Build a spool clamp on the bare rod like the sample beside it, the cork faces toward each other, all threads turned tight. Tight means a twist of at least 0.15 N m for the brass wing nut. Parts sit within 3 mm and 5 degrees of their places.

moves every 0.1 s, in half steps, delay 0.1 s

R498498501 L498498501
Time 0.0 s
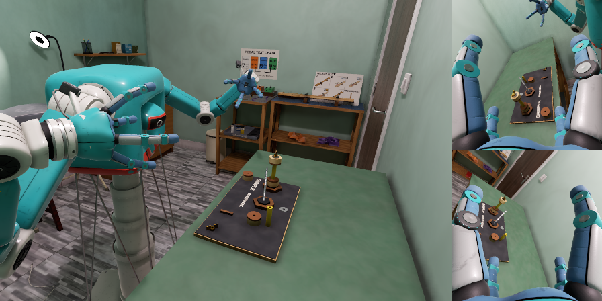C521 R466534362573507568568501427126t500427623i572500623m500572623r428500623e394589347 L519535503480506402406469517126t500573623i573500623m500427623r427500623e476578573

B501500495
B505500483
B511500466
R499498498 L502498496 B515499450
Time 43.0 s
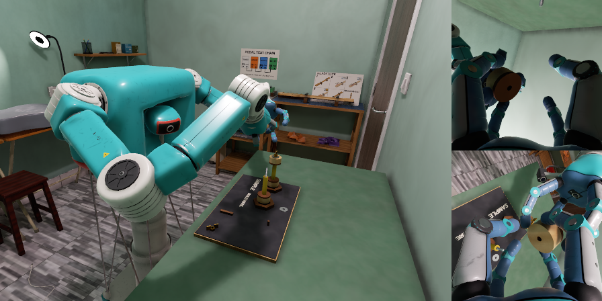C521 R524555428522561576598483486040t500478620i532500623m500532623r480500620e462556348 L534552433505532405544584531077t500545623i545500623m500454623r457500623e529575544

R498498501499498498500 L497480552r499500500
R497500499493492483500 L499478579505500493500
R498502497485482465500 L508482595510502481500
R497504495476472449500 L525496589519508461500
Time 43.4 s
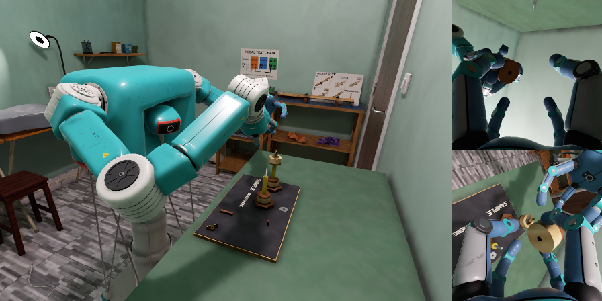C521 R524555427524562575596475491040t500478620i532500623m500532623r480500620e462556348 L535549445507534406547582533077t500545623i545500623m500455623r456500623e528573553

R497508495468466440500 L544514578529514447500
R497510495465462437500 L554522571535516441500
R499508494463460438500 L554524571537518440500
R499506494461460439500 L554524571538522442500
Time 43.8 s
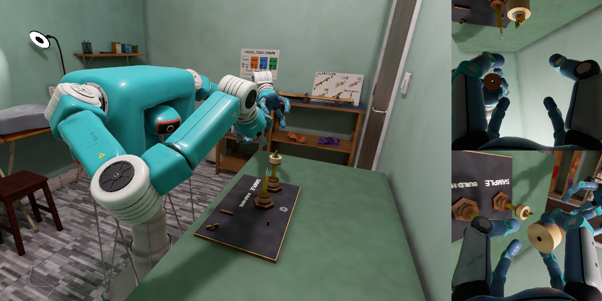C521 R524557426533567567575438524040t500478620i532500623m500532623r480500620e460556346 L545553462515549414577549541077t500545623i545500623m500455623r456500623e526563569

R497508495459460443500 L553526569540524445500
R496508493455458445500 L553526569541526447500
R498508492453458446500 L549524566541528451500
R499508494452458447500 L540518555536524461500
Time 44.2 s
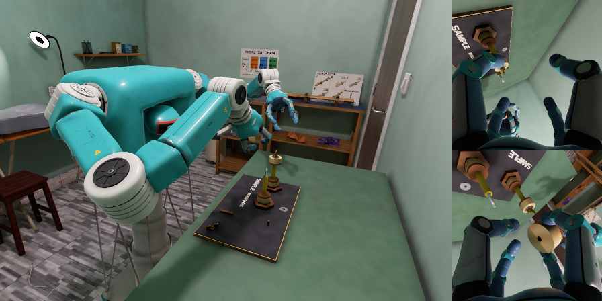C521 R524560424543570557532429563040t500478620i532500623m500532623r480500620e459554345 L557559477524564427594503533077t500545623i545500623m500455623r456500623e523554579

R499508494451458450500 L530512541525518472500
R499508494448456453500 L516506521514510485500
R497508495445456455500 L505500509
R497508495444456458500
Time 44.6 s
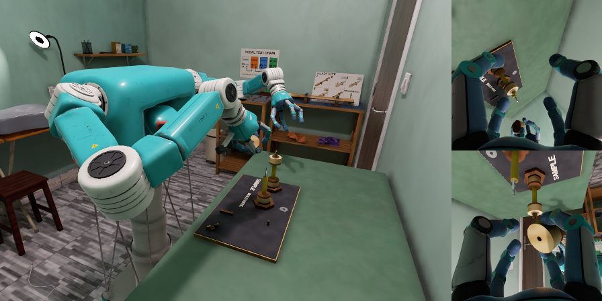C521 R525562422553572545485455588040t500478620i532500623m500532623r480500620e458550343 L563562484528571435596482521077t500545623i545500623m500455623r456500623e521549582

R499508494443458461500
R499510494442456462500
R499510494441456465500
R497508495438458468500
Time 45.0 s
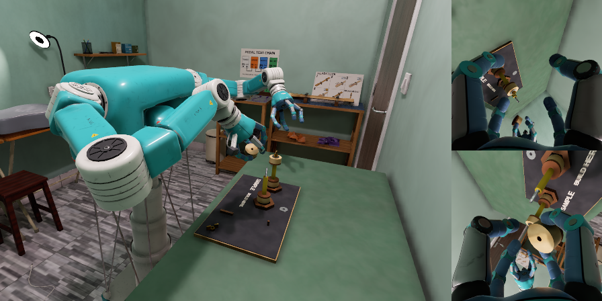C521 R525565421561572533450504586040t500478620i532500623m500532623r480500620e458545342 L563562485528571435596482521077t500545623i545500623m500455623r456500623e521549582

R497508495439460473500
R497506495449466478500
R498504497462474485500
R499500498479486491500
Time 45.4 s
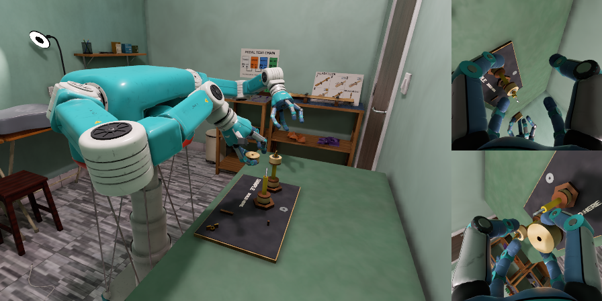C521 R525567419567571521434545560040t500478620i532500623m500532623r480500620e459538342 L563562485528571435596482521077t500545623i545500623m500455623r456500623e521549582

hold
hold
hold
hold
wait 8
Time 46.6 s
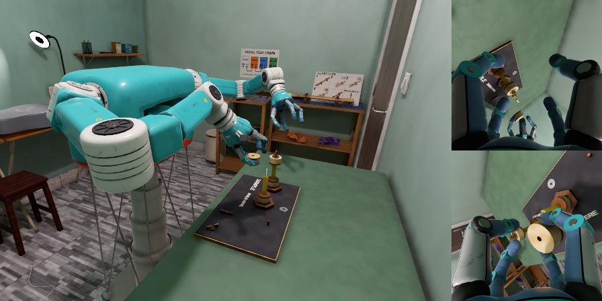C521 R525567419568571519433550554040t500478620i532500623m500532623r480500620e460537342 L563562484528571435596482521077t500545623i545500623m500455623r456500623e521549582

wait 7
R503498501
R525502511
R547506522
R552512526499500503500
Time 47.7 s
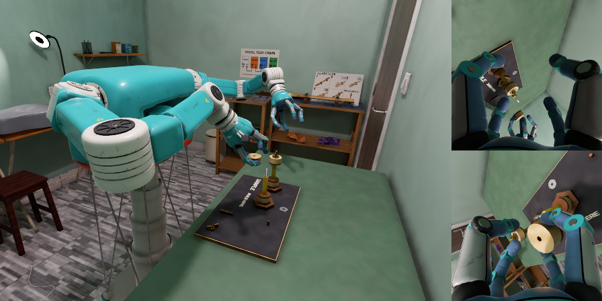C521 R527567419568571519433550554040t500478620i532500623m500532623r480500620e461537343 L563562484528571435596482521077t500545623i545500623m500455623r456500623e521549582

R544516521
R525514511
R507510505
R498508501
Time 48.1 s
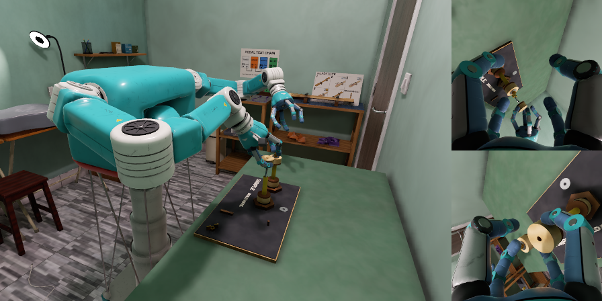C521 R536571424567572519432549554040t500478620i532500623m500532623r480500620e467539349 L563562485528571435596482521077t500545623i545500623m500455623r456500623e521549582

R497506499
R497506499
R498508501
hold
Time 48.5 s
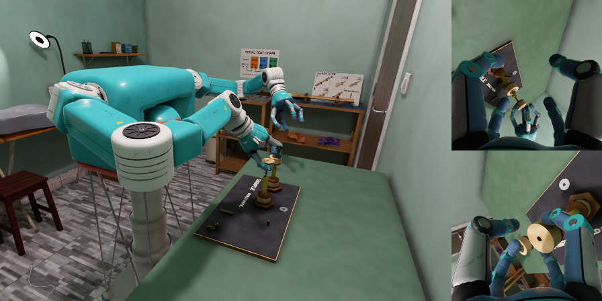C521 R536573424567571519432549554040t500478620i532500623m500532623r480500620e467541349 L563562484528571435596482521077t500545623i545500623m500455623r456500623e521549582

hold
hold
hold
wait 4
R497514499
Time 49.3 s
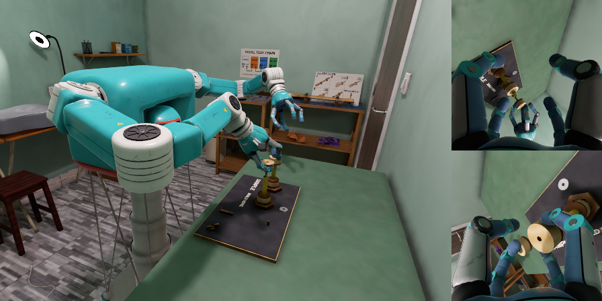C521 R536574424567571519432549554040t500478620i532500623m500532623r480500620e467541349 L563562484528571435596482521077t500545623i545500623m500455623r456500623e521549582

R497528499
R498528501
R500520500
hold
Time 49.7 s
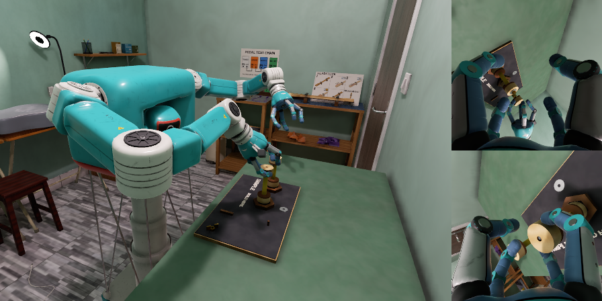C521 R536579424567571519432549554040t500478620i532500623m500532623r480500620e466545349 L563562484528571435596482521077t500545623i545500623m500455623r456500623e521549582

R498502501
hold
hold
hold
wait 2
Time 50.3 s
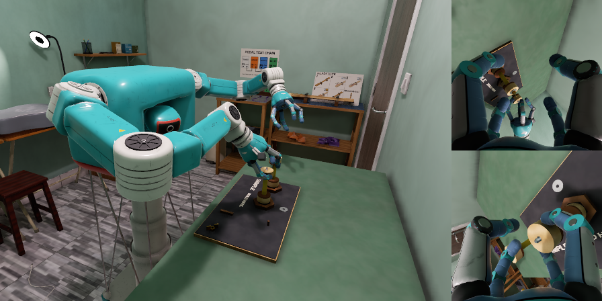C521 R536580424567571519432549554040t500478620i532500623m500532623r480500620e466545350 L563562484528571435596482521077t500545623i545500623m500455623r456500623e521549582

hold
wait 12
R498496501t500497501i490500497m500490497r498500501
R500496500t500486503i502500500m500503500r485500503
R500494500t500472503i518500501m500518501r470500504
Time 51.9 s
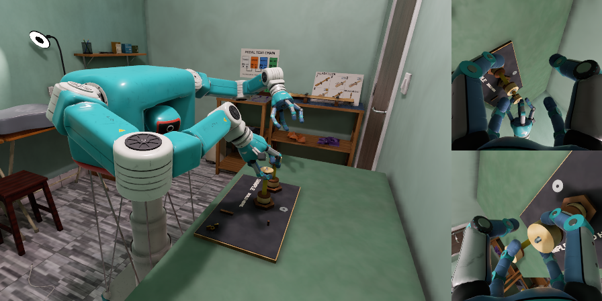C521 R536580424567571519432549554041t500477621i533500623m500532623r479500620e466545349 L563562484528571435596482521077t500545623i545500623m500455623r456500623e521549582

R501494502t500469501i523500500m500524500r466500502
Rt500478500i522500500m500522500
Ri512500499m500513499
R500496500m500505499
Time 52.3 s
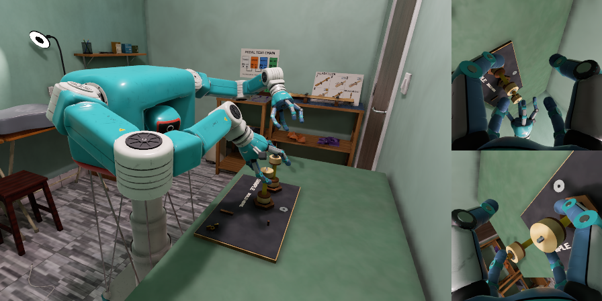C521 R537580424567571519432549554098t500444623i556500624m500555624r445500623e467545350 L563562485528571435596482521077t500545623i545500623m500455623r456500623e521549582

R497492499
R482476496
R464458488
R460444479498500508500
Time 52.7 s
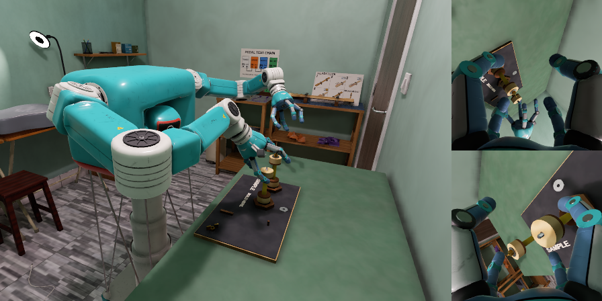C521 R535577423567572519432549554100t500444623i557500623m500557623r444500623e466544349 L563562485528571435596482521077t500545623i545500623m500455623r456500623e521549582

R473446469492502518500
R519474464485504531500
R564508464481504543500
R585522463480504546500
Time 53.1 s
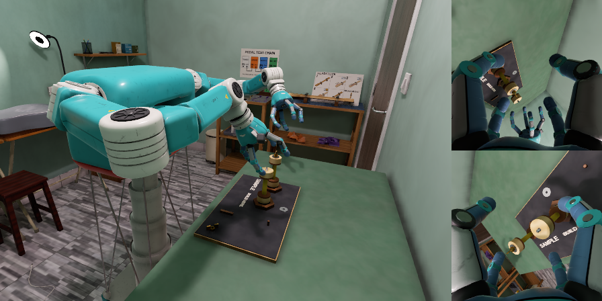C521 R534570416555583512425541552100t500443623i557500623m500557623r443500623e465534347 L563562484528571435596482521077t500545623i545500623m500455623r456500623e521549582

R584524466479504544500
R572528469483504539500
R563534473485504534500
R557542475486504528500
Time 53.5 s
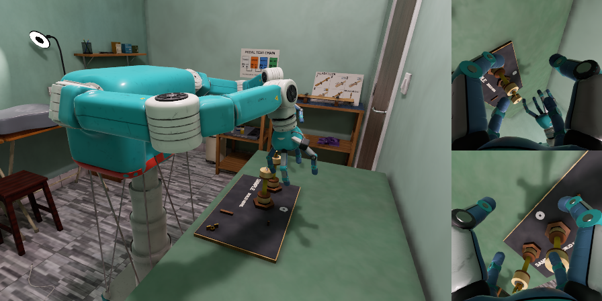C521 R552578408522597498416520550100t500443623i557500623m500557623r443500623e480530367 L563562485528571435596482521077t500545623i545500623m500455623r456500623e521549582

R540566482490504519500
R521590488494502510500
R508586493
R502562496
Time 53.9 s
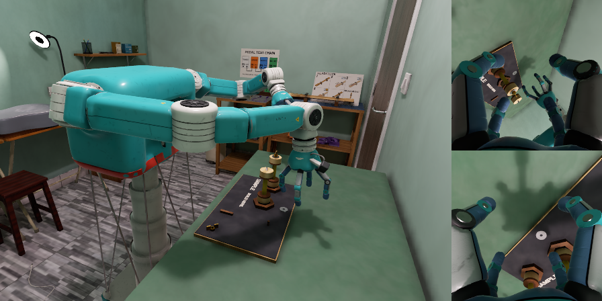C521 R557593405512599494414513550100t500443623i557500623m500557623r443500623e485535377 L563562485528571435596482521077t500545623i545500623m500455623r456500623e521549582

R500532500
hold
hold
R497496499498500501500
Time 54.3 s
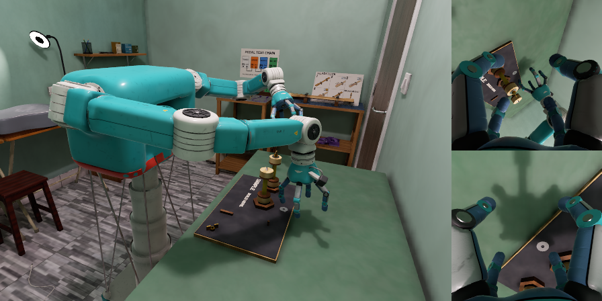C521 R557599405512599494414514550100t500443623i557500623m500557623r443500623e485540379 L563562484528571435596482521077t500545623i545500623m500455623r456500623e521549582

hold
hold
R498518501
R498538501
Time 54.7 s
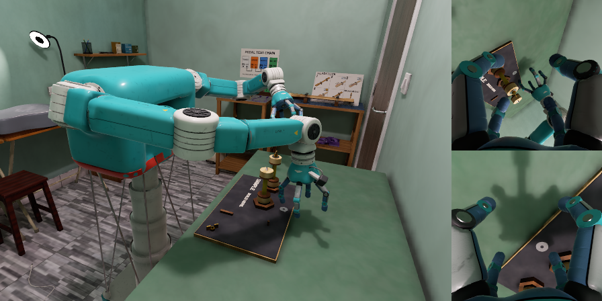C521 R557599405512599493414514550100t500443623i557500623m500557623r443500623e485540379 L563562485528571435596482521077t500545623i545500623m500455623r456500623e521549582

R498538501
R499524498
R497510499
hold
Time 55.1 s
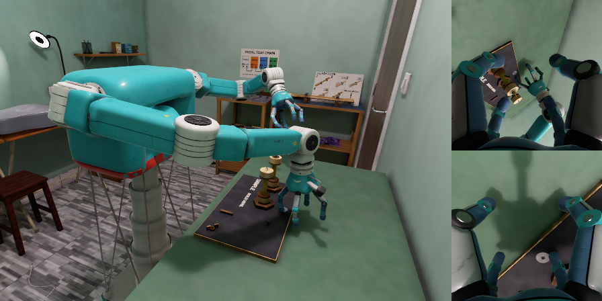C521 R557607405512599493414514550100t500443623i557500623m500557623r443500623e485544380 L563562485528571435596482521077t500545623i545500623m500455623r456500623e521549582

R498498501
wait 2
R498498501
R499500503
R503500510
R508500518
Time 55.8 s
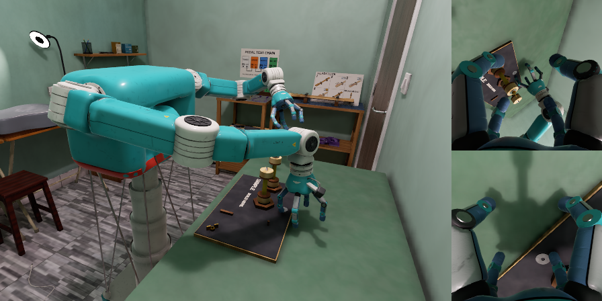C521 R557607405512599493414514550100t500443623i557500623m500557623r443500623e485545380 L563562484528571435596482521077t500545623i545500623m500455623r456500623e521549582

R512498521
R512498521
R512498521
R510498522
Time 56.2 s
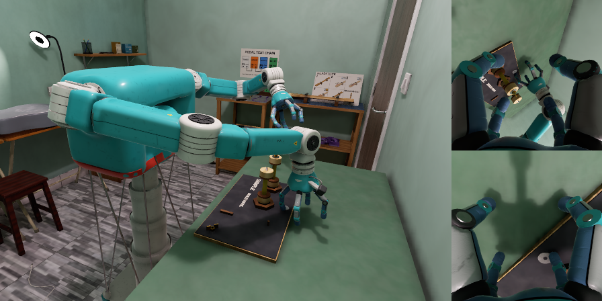C521 R560608409511599493414513550100t500443623i557500623m500557623r443500623e487545388 L563562484528571435596482521077t500545623i545500623m500455623r456500623e521549582

R510498522
R509498520m500500501
R507498512
R503498505
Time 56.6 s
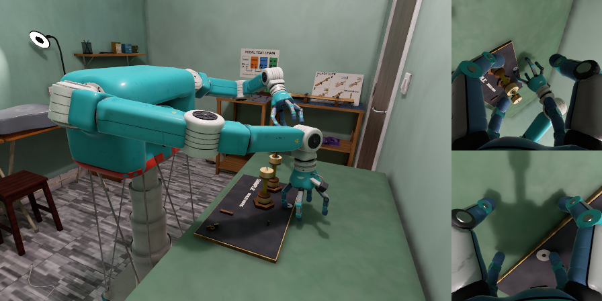C521 R562608413511599493414513550100t500443623i557500623m500557623r443500623e488545394 L563562484528571435596482521077t500545623i545500623m500455623r456500623e521549582

hold
R499500503m500499500
hold
R498496501t500504500i496500500m500496500r505500500
R496472498t500505500i495500500m500495500r506500500
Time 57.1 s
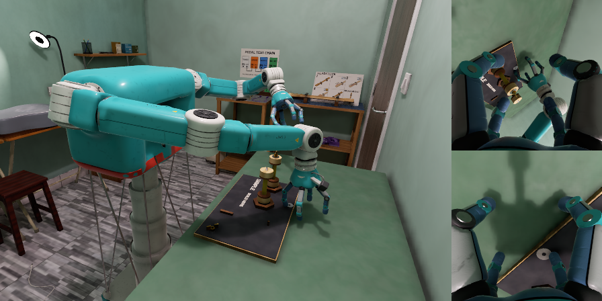C521 R562608414511599493414513550100t500443623i557500623m500557623r443500623e488545395 L563562484528571435596482521077t500545623i545500623m500455623r456500623e521549582

R493446492i495500500
R494434494i495500500m500495500r506500500
R496440498t500501500i495500500m500495500r506500500
R497462499t500502500i495500500m500495500r506500500
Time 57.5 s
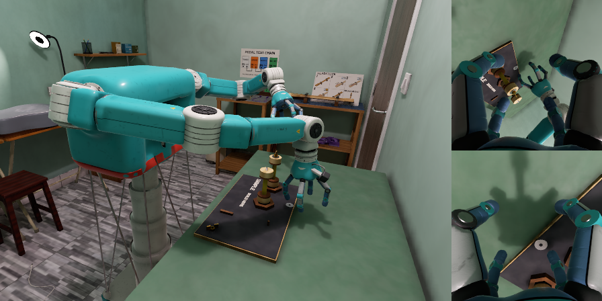C521 R562599413512599493414514550091t500448623i552500623m500552623r449500623e488541391 L563562484528571435596482521077t500545623i545500623m500455623r456500623e521549582

Rt500503500i495500500m500495500r505500500
Rt500503500i495500500m500495500r505500500
Rt500503500i495500500m500495500r505500500
Rt500503500i495500500m500495500r505500500
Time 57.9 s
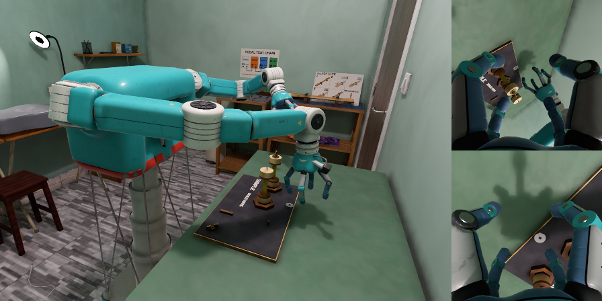C521 R562595412512599493414514550081t500451623i546500623m500546623r456500623e488538390 L563562484528571435596482521077t500545623i545500623m500455623r456500623e521549582

Rt500504500i495500500m500495500r505500500
Rm500496500
Rt500498501i505500501m500502501r494500502
Rt500488502i522500501m500513502r476500502
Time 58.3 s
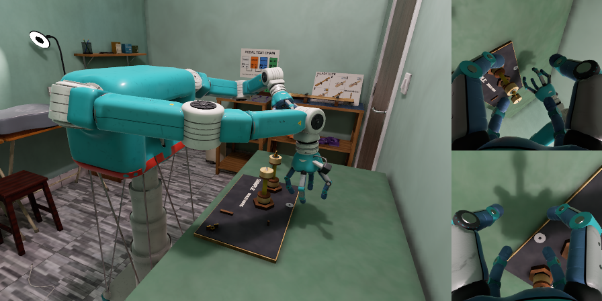C521 R562595412512599493414514550073t500455623i541500623m500541623r461500623e488538390 L563562484528571435596482521077t500545623i545500623m500455623r456500623e521549582

R498496501t500480501i542500494m500525501r457500495
Rt500477499i546500487m500526499r456500488
Ri534500485m500517498r465500484
Ri516500490m500511498r481500488
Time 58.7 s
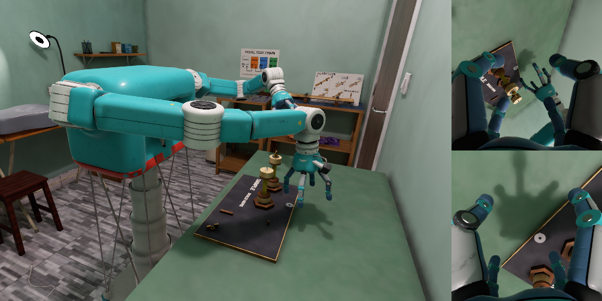C521 R562595413512599493414514550113t500436625i577500621m500562625r424500621e488538390 L563562484528571435596482521077t500545623i545500623m500455623r456500623e521549582

Ri506500495r490500492
Rt500499499i502500498
R496500505502504499500t500504500i505500495m500496500
R483518519507518505500t500512500m500488500
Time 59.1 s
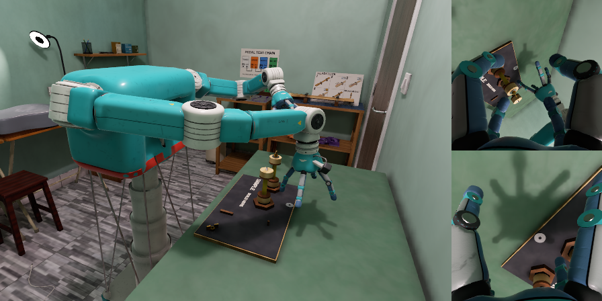C521 R562595413512599493414514550126t500428623i592500613m500573623r405500609e488538390 L563562484528571435596482521077t500545623i545500623m500455623r456500623e521549582

R467538535511534512500t500512500
R461546545512542514500t500510499m500490499
R465540540510540513500t500507500m500489500
R477522524505524509500t500505500m500489500
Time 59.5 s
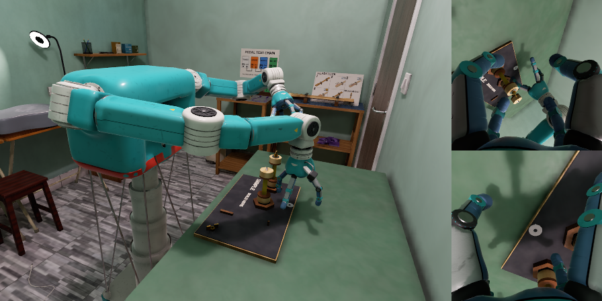C521 R556602419504600498426505567107t500440623i592500612m500561623r404500608e487543391 L563562485528571435596482521077t500545623i545500623m500455623r456500623e521549582

R492506509502508503500t500505500m500488500
Rt500505500m500489500
Rt500507500m500488496
Rt500508500m500488493
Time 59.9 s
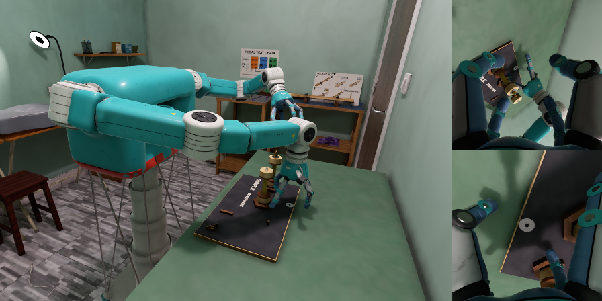C521 R554605422500600500434500575087t500447623i592500612m500547623r404500608e487545392 L563562484528571435596482521077t500545623i545500623m500455623r456500623e521549582

Rt500508500m500488489
Rt500508498m500488491
Rt500508495m500489494
Rt500510492m500496498
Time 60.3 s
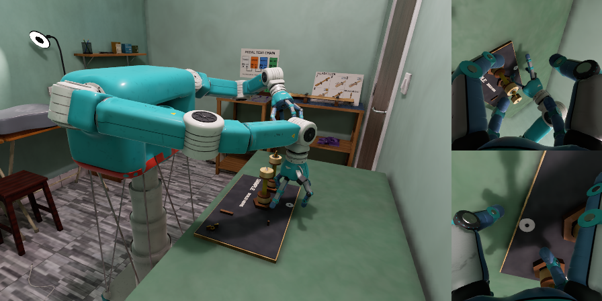C521 R554605422500600500434500575062t500457623i592500612m500532613r404500608e487545392 L563562484528571435596482521077t500545623i545500623m500455623r456500623e521549582

Rt500511490m500495499
Rt500511493m500497500
Rt500508496
Rt500506498
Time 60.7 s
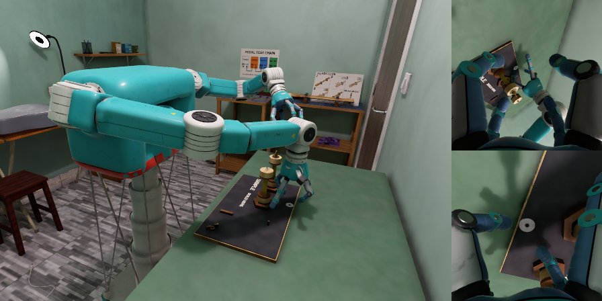C521 R554605422500600500434500575042t500470613i592500612m500525611r404500608e487545392 L563562484528571435596482521077t500545623i545500623m500455623r456500623e521549582

Rt500496502i503500497m500496498r501500501
Rt500494501i504500497m500499500r500500501
R497500499t500503499
R498516501t500506498m500501501
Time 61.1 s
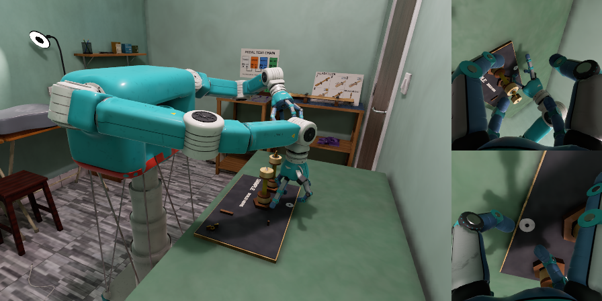C521 R554605422500600500434500575039t500470613i592500612m500522610r404500608e487545392 L563562484528571435596482521077t500545623i545500623m500455623r456500623e521549582

R498532501i503500497
R498536501r499500499
R500528500r498500498
R498514501
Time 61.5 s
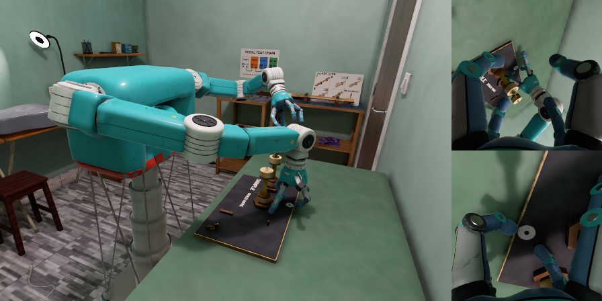C521 R554612422500600500434500575034t500476611i594500611m500523611r405500610e487549394 L563562485528571435596482521077t500545623i545500623m500455623r456500623e521549582

Ri502500498
hold
Ri503500497m500501500
Rt500504500m500496500
Rt500505500
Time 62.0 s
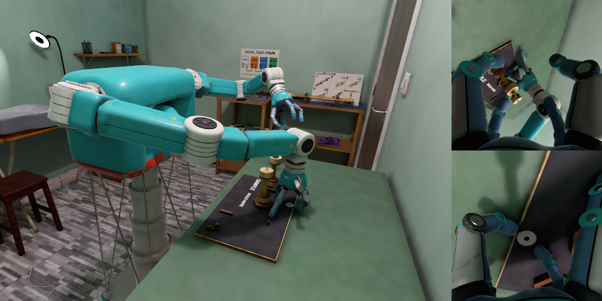C521 R553613422500600500433500575033t500477611i593500611m500523611r405500610e487549394 L563562484528571435596482521077t500545623i545500623m500455623r456500623e521549582

Rm500495500
Rt500504500m500495500
Rt500503500m500495500
Rt500503500m500495500
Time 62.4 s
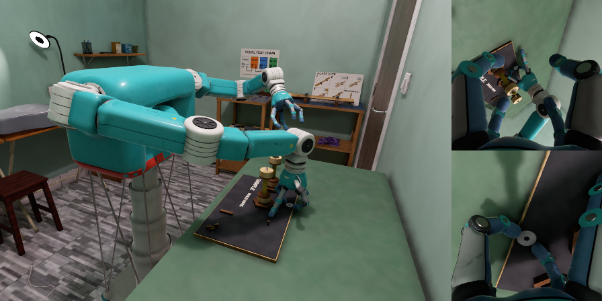C521 R553613422500600500433500575022t500482611i594500611m500518611r405500610e487549394 L563562485528571435596482521077t500545623i545500623m500455623r456500623e521549582

Rt500504500m500495500
Rt500504500m500495500
Rt500501499i502500498m500497498r499500499
R498500501t500503496i500500499m500494495r501500501
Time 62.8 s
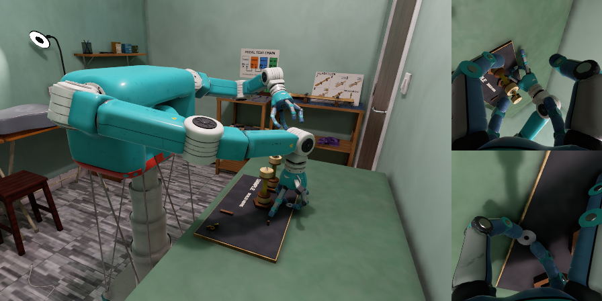C521 R553613422500600500433500575018t500484612i593500611m500516612r405500610e487549394 L563562485528571435596482521077t500545623i545500623m500455623r456500623e521549582

Rt500504496i497500502m500492494r504500503
Ri495500504r506500505
Rt500506497i494500504r506500505
Ri494500504r505500504
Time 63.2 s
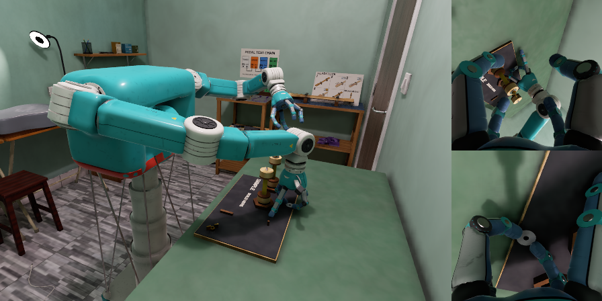C521 R553613422500600500434500575018t500483611i591500613m500515611r410500614e487549394 L563562485528571435596482521077t500545623i545500623m500455623r456500623e521549582

Rr504500503
hold
R501492502
R501482502
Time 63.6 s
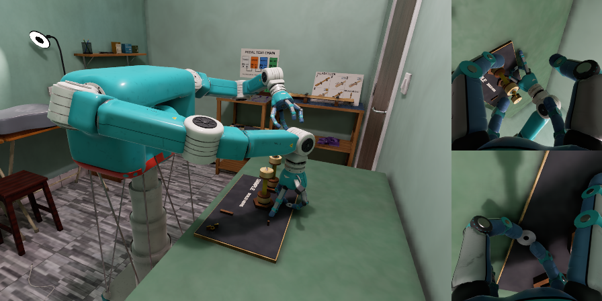C521 R553612422500600499434500575018t500484612i589500615m500515611r414500617e487549395 L563562485528571435596482521077t500545623i545500623m500455623r456500623e521549582

R498474501
R497464499i501500500r501500501
R498438501
R496412500
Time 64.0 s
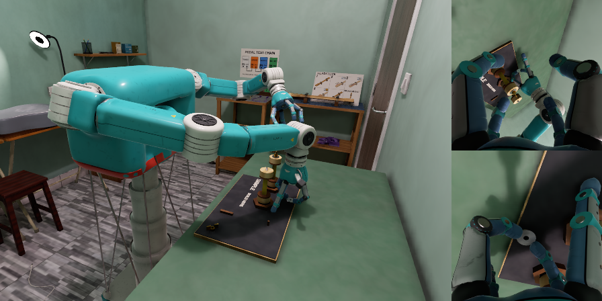C521 R553606422500600500434500575018t500484612i583500619m500515611r415500618e487547393 L563562484528571435596482521077t500545623i545500623m500455623r456500623e521549582

R482396501
R463392500i499500500
R438404501e485458433
R419420502i498500501m500492496
